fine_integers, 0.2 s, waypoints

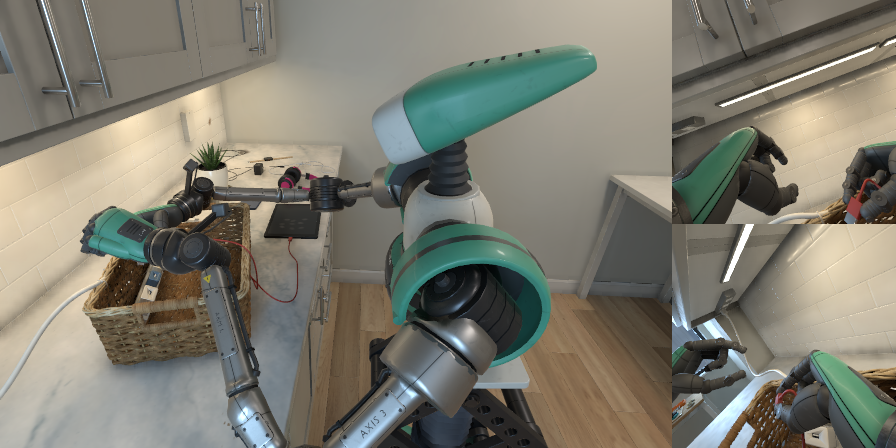R 617 3 1097, -28 91 -31, 93 33 13, 2, tips 11 33 124, 17 56 126, 6 45 63, -10 43 56, -22 42 51. L 617 84 1162, 74 -33 -59, -64 -7 -76, 17, tips 15 -25 124, 15 -69 125, 7 -44 74, -10 -40 66, -21 -39 59. Base. Camera 182 604 1494, 7 -88 -47, -100 -8 1
61714,319,109706,-10762,-16900,-9476,242,1051,3309,12392,1678,5604,12573,634,4499,6264,-985,4321,5588,-2195,4204,5082,61709,8423,116194,-17031,18523,-11717,1661,1477,-2492,12418,1496,-6937,12532,671,-4368,7421,-963,-3987,6562,-2098,-3859,5939,0,0,0

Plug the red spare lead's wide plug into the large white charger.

61463,226,109250,-9990,-18688,-9181,0,1849,6359,11099,2194,2586,10965,630,4494,6254,-1002,4305,5575,-2143,4163,5112,62063,8561,115825,-17217,19420,-11874,1675,1466,-2504,12417,1495,-6914,12509,662,-4389,7365,-969,-3977,6562,-2065,-3863,5939,-20,-20,-1
